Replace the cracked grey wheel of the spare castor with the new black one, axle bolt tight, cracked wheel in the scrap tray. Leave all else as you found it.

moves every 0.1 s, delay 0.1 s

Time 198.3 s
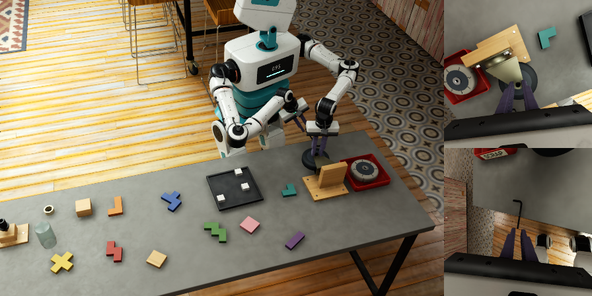C544 R602861650548587514417550476015e517815589 L604847593500600500401500489021e640784659

L500500500500441500500
L500500500500441500500
L500500500500441500500
L500500500500445500500
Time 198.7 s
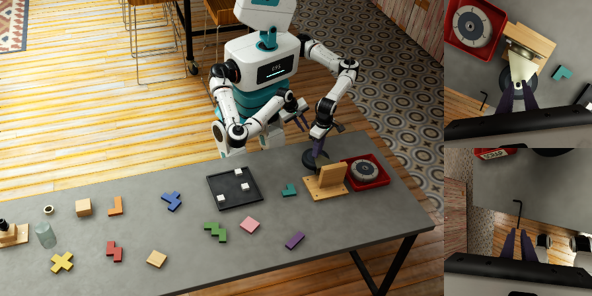C544 R602861650548587514417550476015e517815589 L604847593500600500446500416021e640783659

L500499500500466500500
hold
hold
L500500500500500500500
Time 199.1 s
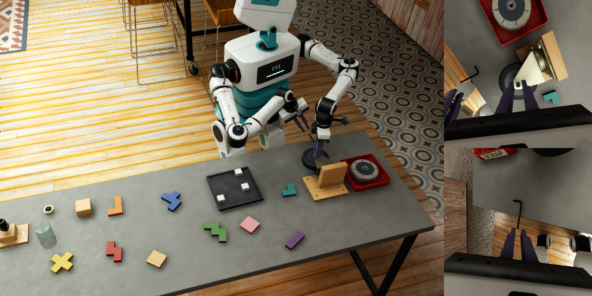C544 R602861650548587514417550476015e517815589 L604847593500600500496500400021e640782659

hold
hold
L500500500500500500487
hold
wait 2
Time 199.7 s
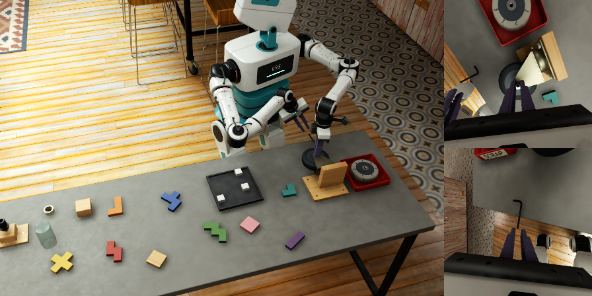C544 R602861650548587514417550476015e517815589 L604847593500600500496500400012e640782659

L500500501500504500500
L500500501500525500495
L500501501500548500500
L500501501500557500500
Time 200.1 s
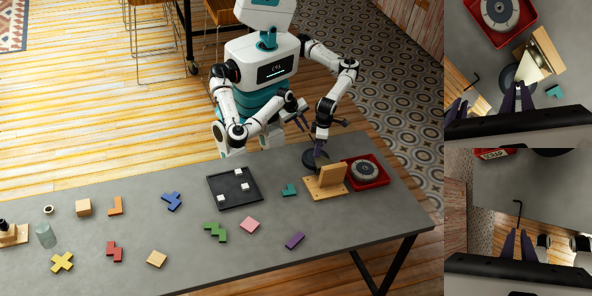C544 R602861650548587514417550476015e517815589 L604847593500600500460500408012e640783659

L500501501500559500500
L500501501500559500500
L500501501500559500500
L500501501500559500500
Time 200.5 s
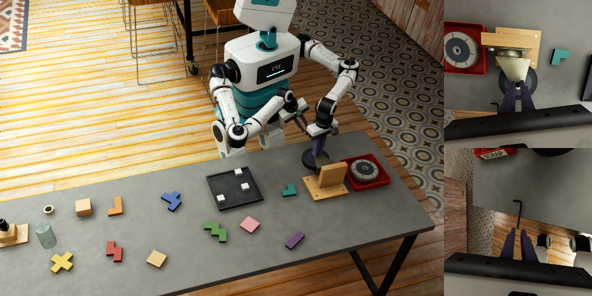C544 R602861650548587514417550476015e517815589 L604847593500600500407500463012e640784659

L500501501500559500500
L500501501500560500500
L500501501500560499500
L500501501500559499500
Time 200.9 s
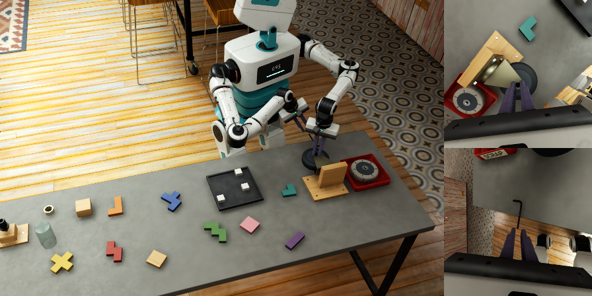C544 R602861650548587514417550476015e517815589 L604847593500600499413500550012e640785659

L500500501501558500500
L500500501501559500500
L500500501500559500500
L500500501500559500500
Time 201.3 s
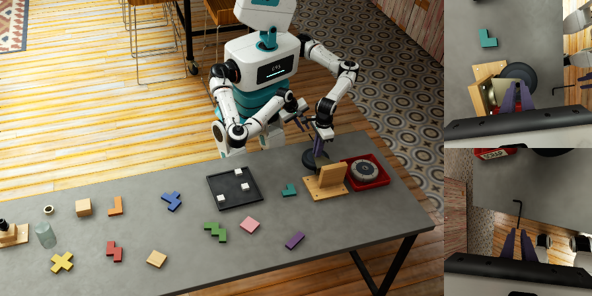C544 R602861650548587514417550476015e517815589 L604847593500600500485500599012e640785659

L500500501500559500500
L500500501500559500500
L500500501500558499500
L500500501500558499500
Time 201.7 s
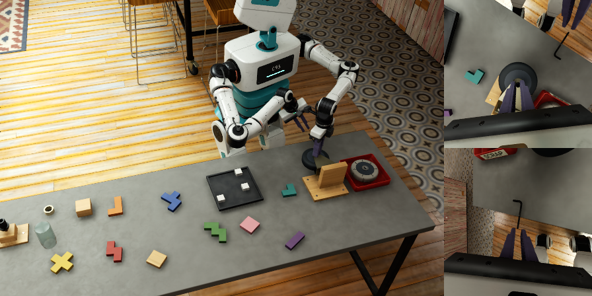C544 R602861650548587514417550476015e517815589 L604847593500600500568500573012e640786659

L500500501500559500500
L500500501501559500500
L500500501501555500510
L500500501500534500509
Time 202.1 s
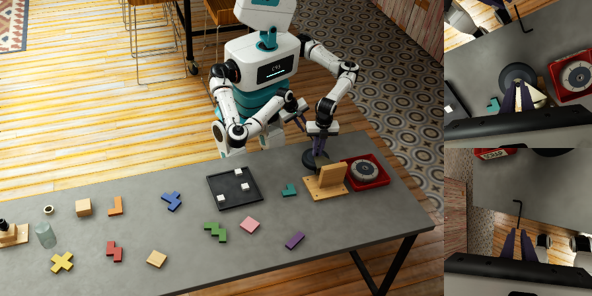C544 R602861650548587514417550476015e517815589 L604847593500600500600500493012e640786659

L500500501500512500500
hold
L500500499500495500500
L500500499500474500500
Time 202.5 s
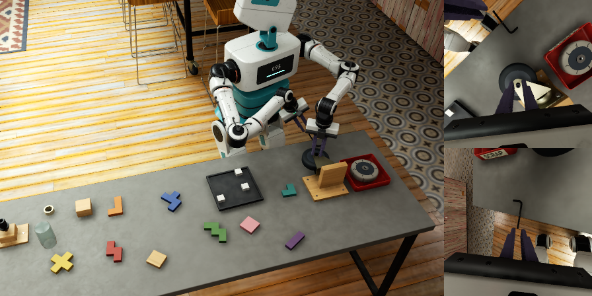C544 R602861651548587514417550476015e517815589 L604847593500600500597500474021e640786659

L500500500500453500500
L500500500500443500500
L500500500500441500500
L500500500500441500500
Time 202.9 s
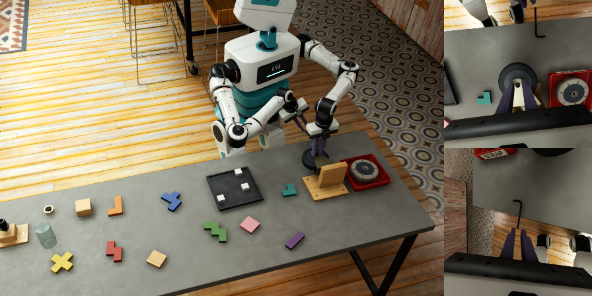C544 R602861651548587514417550476015e517815589 L604847593500600500590500543021e640786659

L500500500500441500500
L500500500500441500500
L500500500500442501500
L500500500500442501500
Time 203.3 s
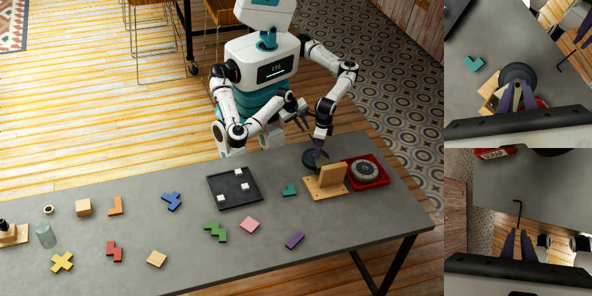C544 R602861650548587514417550476015e517815589 L604847593500600500512500599021e640786659

L500500500500441500500
L500500500500441500500
L500500500500441500500
L500500500500441500500
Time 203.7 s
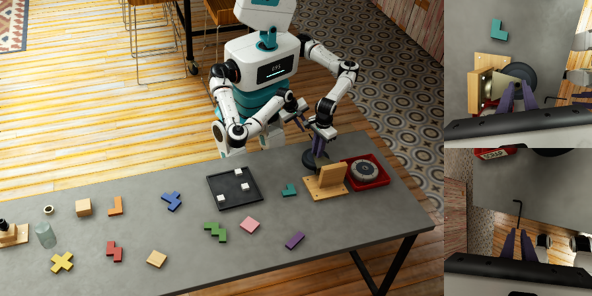C544 R602861650548587514417550476015e517815589 L604847593500600500438500579021e640785659

L500500500500442500500
L500500500500442500500
L500500500500441500500
L500500500500441500500
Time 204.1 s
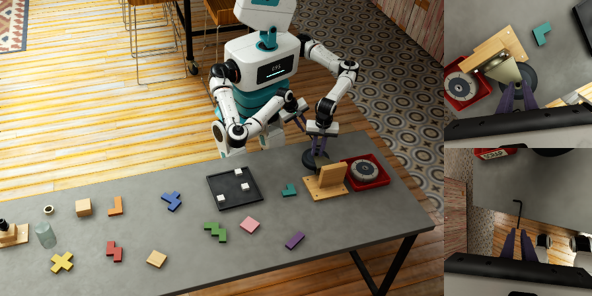C544 R602861650548587514417550476015e517815589 L604847593500600500401500490021e640785659

L500500500500441500500e500493501
L500500500500441500500
L500500500500441500500
L500500500500442500500
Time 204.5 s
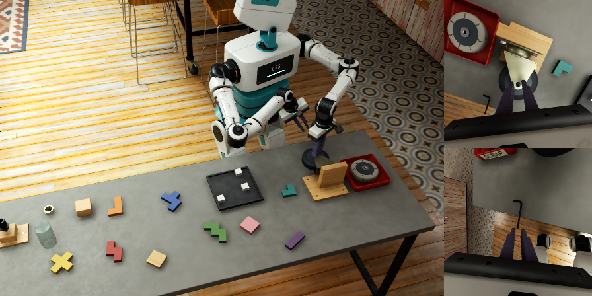C544 R602861651548587514417550476015e517815589 L604847593500600500437500422021e640783659

L500500500500446500500
L500500500500466500500
L500500500500488500500
hold
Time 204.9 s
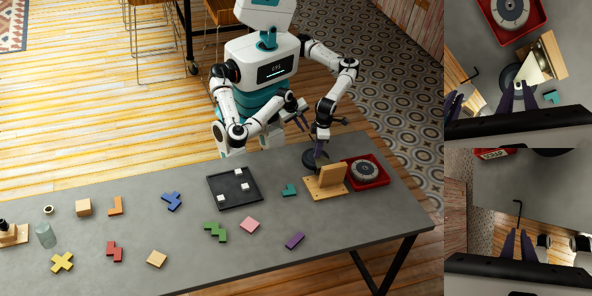C544 R602861650548587514417550476015e517815589 L604847593500600500496500400021e640782659

hold
L500500500500500500488
hold
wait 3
L500500501501501500495
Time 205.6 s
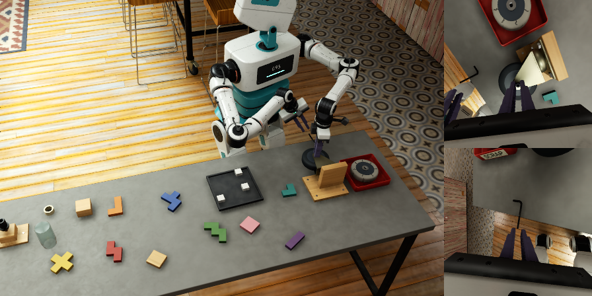C544 R602861650548587514417550476015e517815589 L604847593500600500496500400012e640782659

hold
L500500501500500500495
L500500501500504500500
L500500501500525500500
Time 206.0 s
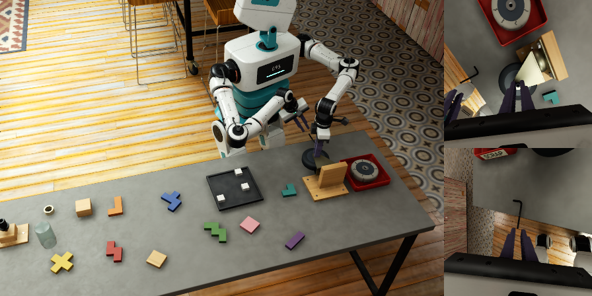C544 R602861650548587514417550476015e517815589 L604847593500600500495500400012e640782659

L500500501500547500500
L500500501500557500500
L500500501500559500500
L500500501500559500500
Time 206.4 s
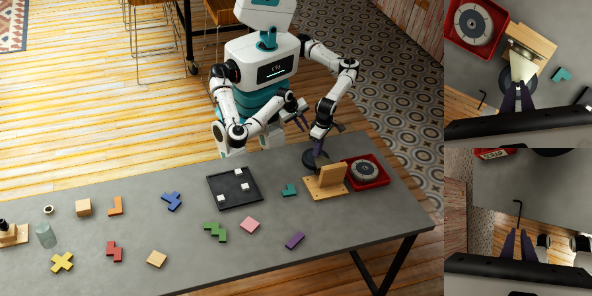C544 R602861650548587514417550476015e517815589 L604847593500600500432500427012e640783659

L500500501500559500500
L500500501500559500500
L500500501500559500500
L500500501500559500500
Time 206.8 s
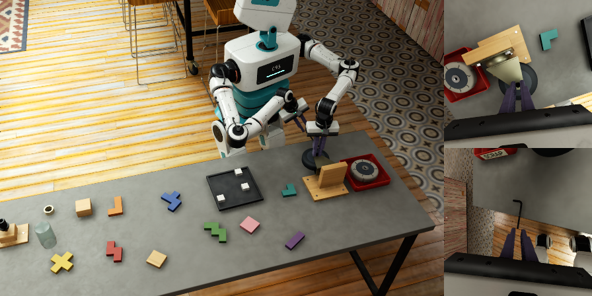C544 R602861650548587514417550476015e517815589 L604847593500600500400500507012e640784659

L500500501500560500500
L500500501500560499500
L500500501500559499500
L500500501501559500500
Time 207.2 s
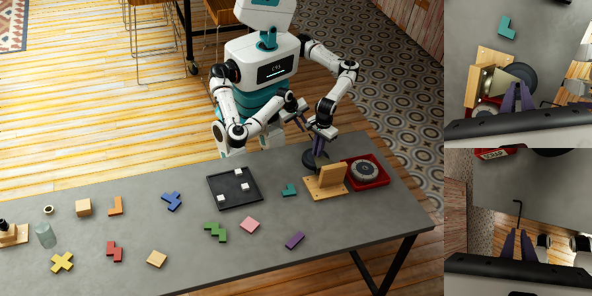C544 R602861650548587514417550476015e517815589 L604847593500600499453501588012e640785659

L500500501501559500500
L500500501500559500500
L500500501500559500500
L500500501500559500500
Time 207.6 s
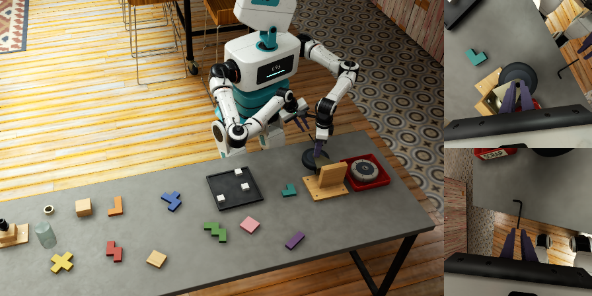C544 R602861650548587514417550476015e517815589 L604847593500600500530500595012e640785659

L500500501500559500500
L500500501500559500500
L500500501500558499500
L500500501500558499500
